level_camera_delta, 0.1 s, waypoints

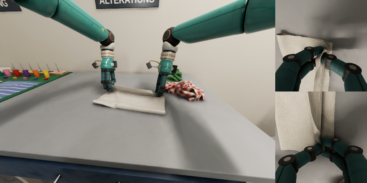R 100 209 362, -16 95 -26, 17 29 94, 0, tips 0 -5 142, 12 7 145, -12 5 145. L -137 209 414, 2 95 -30, 22 29 93, 0, tips 0 3 143, 12 -3 145, -12 -3 145. Base. Head 6 29. Camera 993, 0 48 88, 100 0 0

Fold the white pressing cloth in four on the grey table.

R501498505503500500515t500489504i500507502m500510502 L500499506503500499509t500509503i500492502m500492502 B500500500 E500499
